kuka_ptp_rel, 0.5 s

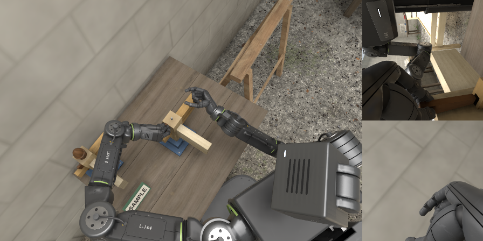R joints 6 6 -34 117 -38 -25 134, 516 28 298, 54 82 17, 83 -55 5, 23, tips 13 15 105, 13 64 105, 6 37 62, -8 33 55, -18 33 50. L joints 92 57 -109 91 -21 71 21, 473 159 247, 29 -73 -63, 89 45 -11, 4, tips 12 -28 104, 19 -43 106, 6 -45 105, -9 -36 47, -18 -35 43. Torso joints 761. Base. Camera 142 232 1147, 33 -15 -93, -53 -85 -6

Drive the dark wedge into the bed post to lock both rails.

R: PTP_REL {A1 -0.05, A2 0.01, A3 0.00, A4 0.06, A5 -0.02, A6 0.00, A7 0.00}
R: GRIP(23.0)
L: PTP_REL {A1 0.44, A2 0.21, A3 0.22, A4 0.09, A5 -0.01, A6 0.38, A7 0.50}
L: GRIP(0.0)
